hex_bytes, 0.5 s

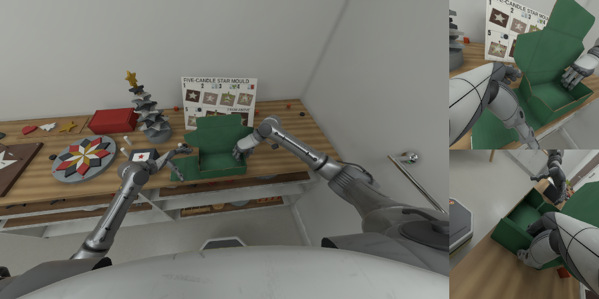R 98 657 430, 0 100 0, -98 0 -19, 7, tips 18 45 132, 25 68 134, 7 68 134, -11 66 130. L -174 616 364, 78 63 -5, -7 1 -100, 104, tips 7 25 126, 25 -128 125, 7 -128 125, -11 -127 122. Base. Head -4 53. Camera 692, 0 80 59, 100 0 0

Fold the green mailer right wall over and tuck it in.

800800800800800800FFF7F57FD80C80080080080080080080080080097586E7786AA4A79CC00080B78E83C8008E28637FF8DC8588018DD84D800800800800800
